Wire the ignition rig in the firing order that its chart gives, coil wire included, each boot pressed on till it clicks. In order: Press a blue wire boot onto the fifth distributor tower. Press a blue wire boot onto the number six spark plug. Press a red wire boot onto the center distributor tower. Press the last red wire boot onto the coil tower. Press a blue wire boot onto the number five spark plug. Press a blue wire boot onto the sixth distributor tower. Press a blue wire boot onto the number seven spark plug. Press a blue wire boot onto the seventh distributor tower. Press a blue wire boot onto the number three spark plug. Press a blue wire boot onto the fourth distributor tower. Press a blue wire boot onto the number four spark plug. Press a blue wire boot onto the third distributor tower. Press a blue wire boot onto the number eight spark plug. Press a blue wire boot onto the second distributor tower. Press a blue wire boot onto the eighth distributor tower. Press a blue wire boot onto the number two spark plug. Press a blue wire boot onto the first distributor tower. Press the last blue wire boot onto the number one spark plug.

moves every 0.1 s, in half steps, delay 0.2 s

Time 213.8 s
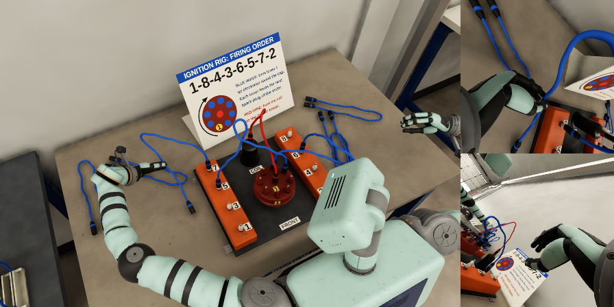C555 R626704413414548514452413502022t512522604i520557605m505557605e696709340 L437738403592519534533416458013t513473604i521447606m506448605e440703311

Lt500504500i500498500m500497500
Lt500507500i500495500m500494500
Lt500506500
hold
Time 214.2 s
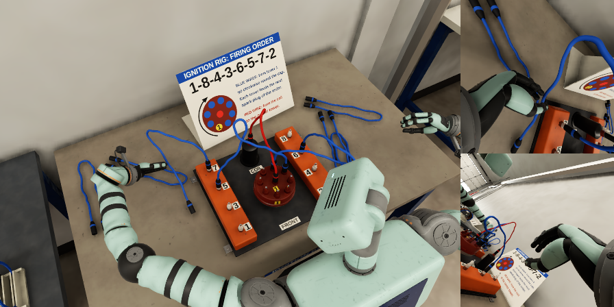C555 R626704413414548514452413502022t512522604i520557605m505557605e696709340 L437738403592519534533416458019t513477604i520445605m505444605e440703311

L497498497
L485494492
L473490486
L466490484
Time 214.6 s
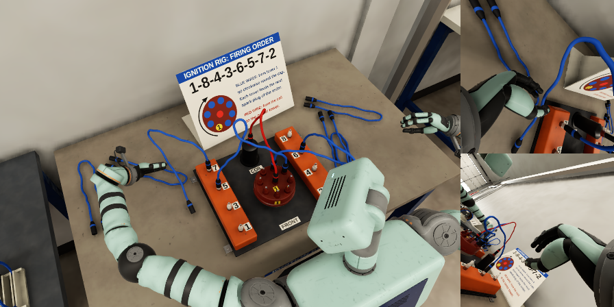C555 R626704413414548514452413502022t512522604i520557605m505557605e696709340 L435738403592519534533416458026t512480604i520442605m505441605e440703312

L466490484
L467490486
L472490485
L484494490
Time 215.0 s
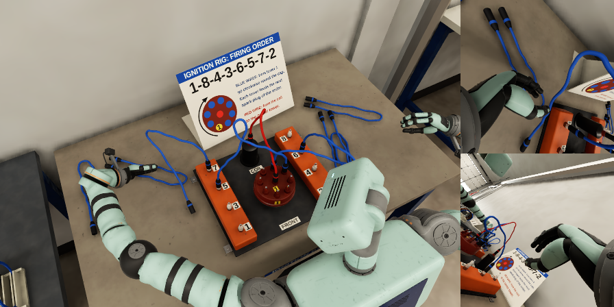C555 R626704413414548514451413502022t512522604i520557605m505557605e696709340 L428736400592519534533416458026t512480604i520441605m505441605e441703315

hold
hold
hold
hold
R504496499 L504496499 B500502500
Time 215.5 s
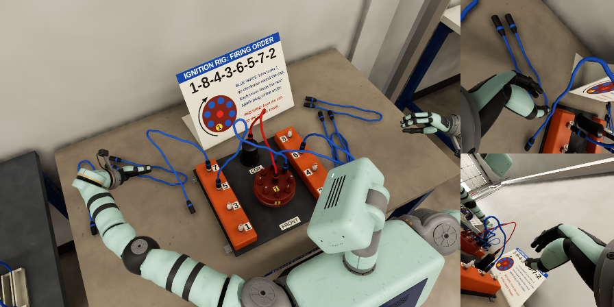C555 R626704413414548514452413502022t512522604i520557605m505557605e696709340 L425736399592519534533416458026t512480604i520441605m505441605e441703316

R508496501 L508496501 B500503500
R508496501 L508498501 B500505500
R510498502 L513498503 B500507500
R511498504 L515498503 B500508500
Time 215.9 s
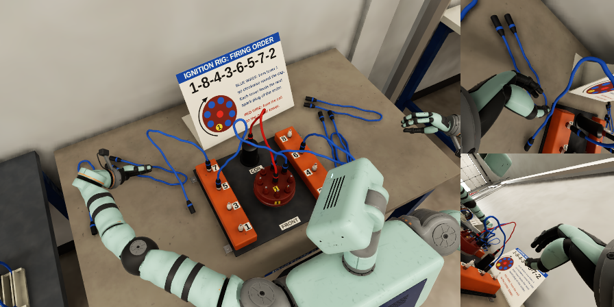C555 R627704413414548514452413502022t512522604i520557605m505557605e695709340 L426736399592519534533416458026t512480604i520441605m505441605e440703315

R515496506 L517498504 B500509500
R521496506 L521498506 B500510500
R522496508 L522498508 B500512500
R523496509 L525496508 B500513501
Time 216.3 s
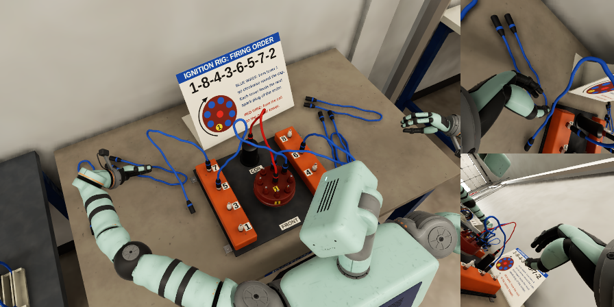C555 R627704413414548514452413502022t512522604i520557605m505557605e691709339 L426736399592519534533416458026t512480604i520441605m505441605e436703312

R523496509 L525498508 B500514501
R525498508 L526498509 B501515500
R526498509 L527496511 B501515500
R529498512 L529498512 B500515500
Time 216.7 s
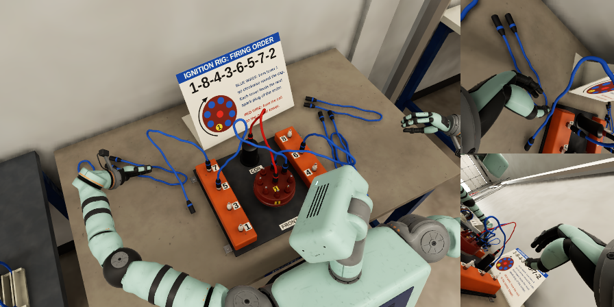C555 R626704413414548514452413502022t512522604i520557605m505557605e686709338 L426736399592519535534416458026t512480604i520441605m505441605e430703308

R530496511 L532498513 B500516500
R530496511 L532496510 B500517500
R527496511 L529496510e502494512 B500516501
R527496511 L529498512 B500516501
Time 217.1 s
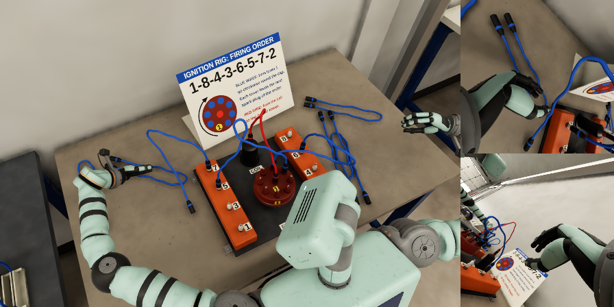C555 R627704413413548514452412502022t512522604i520557605m505557605e679708337 L426736399592519535534416458026t512480604i520441605m505441605e423702305

R530498511 L529496512 B500516500
R527498511 L530496511500502500500 B500516500
R526496509 L527496511 B500515500
R525496511 L526498509 B501514500
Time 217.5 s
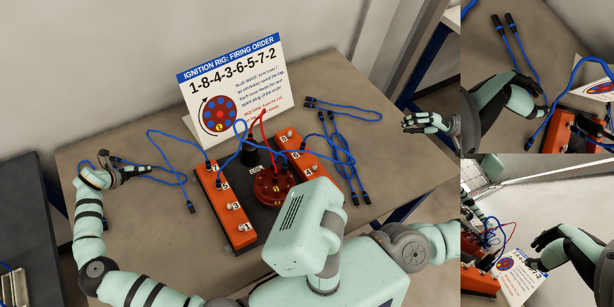C555 R626704413413548514452413502022t512522604i520557605m505557605e672708338 L426736399592519534533416458026t512480604i520441605m505441605e418701302

R523498509 L525498508 B501513500
R521498509 L521498509 B500512500
R521496506 L519496507 B500511500
R518496503 L519494505 B500510501
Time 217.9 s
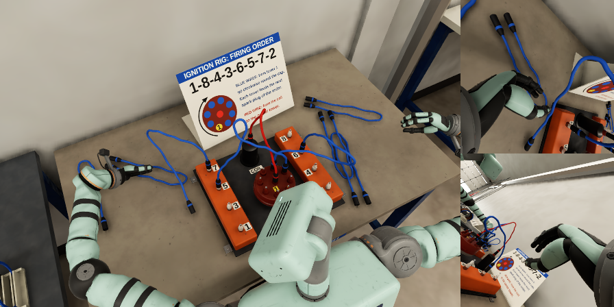C555 R626704414413548514452413502022t512522604i520557605m505557605e666707338 L426736399592519534533416458026t512480604i520441605m505441605e413702301

R514496504 L517496504 B500508501
R511496504 L511498504 B500507500
R511498504 L511498504 B500506500
R507498499 L508496501 B500504500
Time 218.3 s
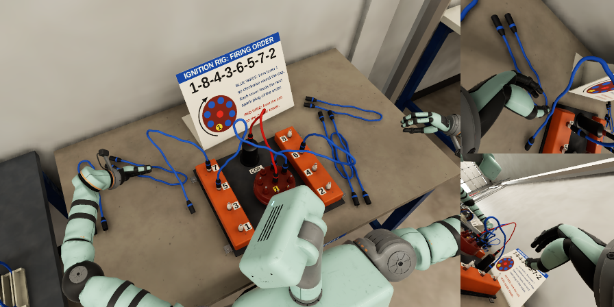C555 R626703414414548514452413502022t512522604i520557605m505557605e662706339 L426736399592519534533416458026t512480604i520441605m505441605e410701300

R504498499 L504496499
hold
hold
hold
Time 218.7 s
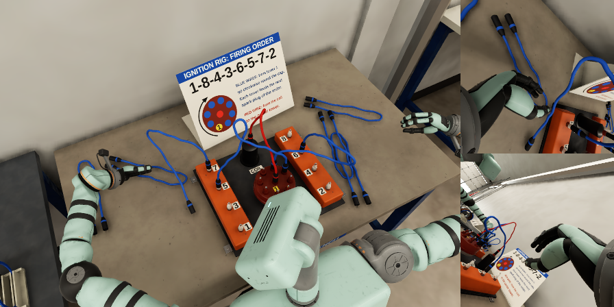C555 R626704414414548514452413502022t512522604i520557605m505557605e660706339 L426736399592519534533416458026t512480604i520441605m505441605e409701300

hold
L494496492492494494500t500499500
L490494488481486487500t500498500
L493492485476482484500t501492499i500502500m500503500
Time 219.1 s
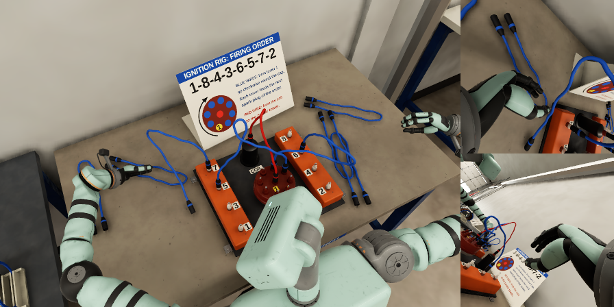C555 R626704414414548514452413502022t512522604i520557605m505557605e661706339 L425736399592518535532414460026t512480604i520441605m505441605e409701300

L499492483475482482500t500499500i500499500m500500501
L503494482475482482500t501493499i500503500m500503500
L504494483475480482500t500502500i500501500m500501500
L506494485475482482500t500497499m500503499
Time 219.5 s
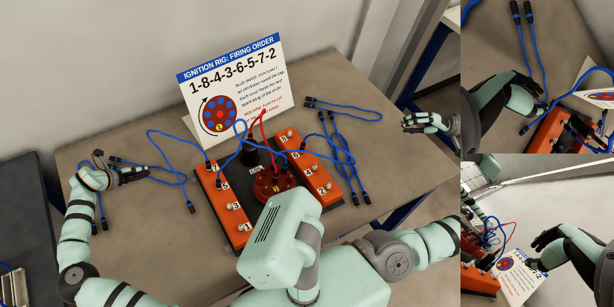C555 R627704414414548514452413502022t512522604i520557605m505557605e661706339 L425735396588514545524405482021t513476604i520442605m505442605e408699298

L507494484475482482500t499504501m500501500
L509496482473482483500
L509496482473482483500m500499501
L508494485475482482500
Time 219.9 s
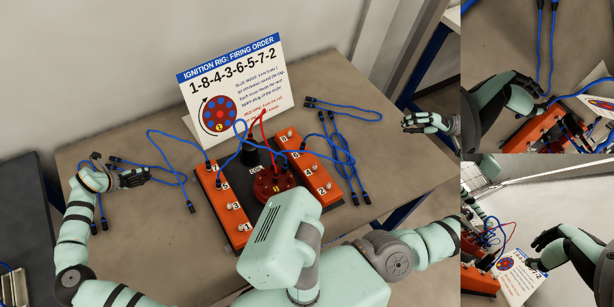C555 R627704414414548514452413502022t512522604i520557605m505557605e661706339 L426734393583512555512401504020t513477604i520443605m505444605e408697296

L510494484473484481500
L510496484472484482500
L510498484473482483500
L510496484473482483500
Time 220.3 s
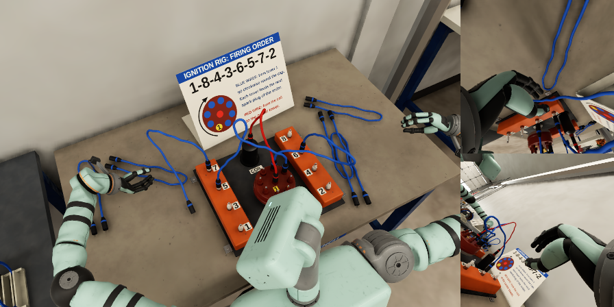C555 R627704414414548514452413502022t512522604i520557605m505557605e661706339 L428734391576514563496403525022t513478605i520443605m505443606e408695295

L510496484473484481500
L511496485473484481500
L511498485473484483500e503492503
L511498485473484483500e503492503
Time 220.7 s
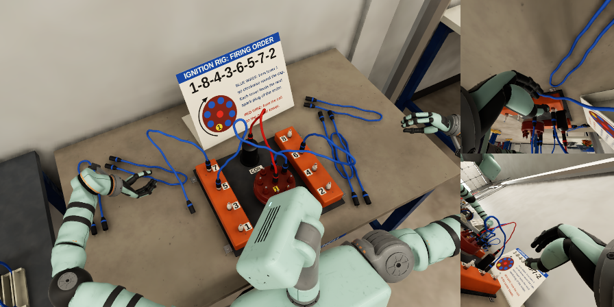C555 R627704414414548514452413502022t512522604i520557605m505557605e661706339 L430734388569517570478412543022t513478605i520443605m505443606e407694294

L511498485473484481500e503494503
L511496485473484481500e501500502
L511498485475484482500e500502500
L511500485475484482500
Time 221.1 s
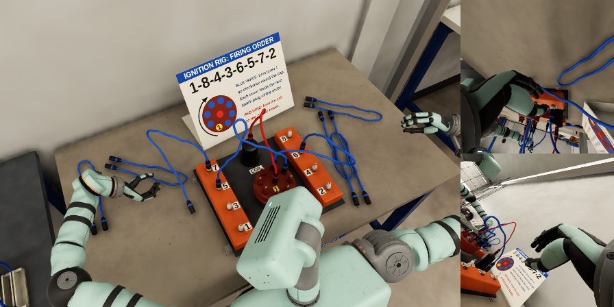C555 R627704414413548514452413502022t512522604i520557605m505557605e661706339 L433734385562524575459429557022t513478605i520443605m505443606e408693294

L511498485472484482500
L510498487472482482500
L513498487475482482500
L513500487475484482500
